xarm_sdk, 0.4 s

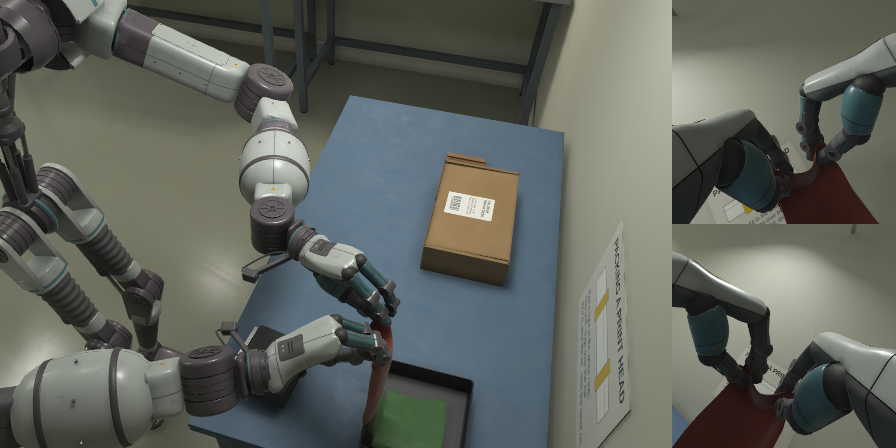R 863 -277 1134, 71 36 -60, 53 29 80, 0, tips 23 57 150, 30 75 156, 5 70 156. L 857 -201 1134, 75 -27 -60, -57 19 -80, 0, tips 23 -55 150, 30 -74 156, 6 -70 155. Base. Camera 950 -733 1939, -20 65 -74, 96 29 0
right.set_servo_cartesian([863.4, -276.7, 1133.7, 126.9, 0.7, 117.6])
right.set_gripper_position(0)
right.move_thumb(23.5, 56.7, 149.9)
right.move_index(29.9, 74.9, 156.3)
right.move_middle(5.3, 69.9, 155.7)
left.set_servo_cartesian([857.3, -200.8, 1134.4, -127.1, -0.3, -109.2])
left.set_gripper_position(0)
left.move_thumb(22.7, -55.4, 149.9)
left.move_index(29.9, -74.4, 156.1)
left.move_middle(5.8, -69.8, 154.9)
base.move(0.0, 0.0, 0.0)

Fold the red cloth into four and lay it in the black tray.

right.set_servo_cartesian([836.2, -275.8, 1119.0, 127.0, 0.6, 117.8])
right.move_thumb(25.0, 66.1, 145.8)
right.move_index(29.5, 68.5, 154.6)
right.move_middle(5.8, 68.7, 154.7)
left.set_servo_cartesian([830.9, -200.9, 1118.6, -127.2, -0.3, -109.2])
left.move_thumb(25.1, -65.9, 145.8)
left.move_index(29.4, -68.4, 155.1)
left.move_middle(6.1, -68.6, 154.9)
base.move(0.1, 0.1, 0.0)
